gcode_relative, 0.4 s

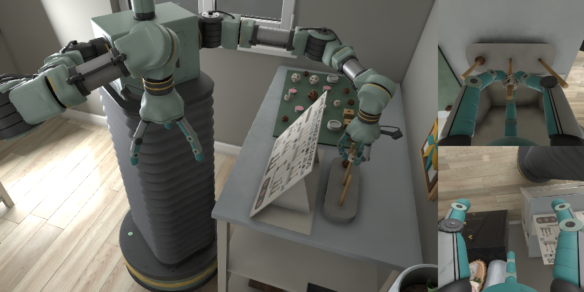R 423 -157 371, 0 0 -100, 0 100 0, 142, tips 0 -82 147, 71 41 147, -71 41 147. L 579 397 158, 0 0 -100, 90 -44 0, 24, tips 0 18 146, 17 -10 146, -20 -12 146. Base. Camera 965 -391 857, -63 44 -65, 58 82 0

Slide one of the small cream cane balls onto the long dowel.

T2 G91 G1 X0.5 Y0.4 Z-36.7 A0.0 B0.0 C0.0 S9.8
T2 M100 (index) -0.3 -1.4 -0.3
T2 M100 (middle) 0.5 -1.1 0.6
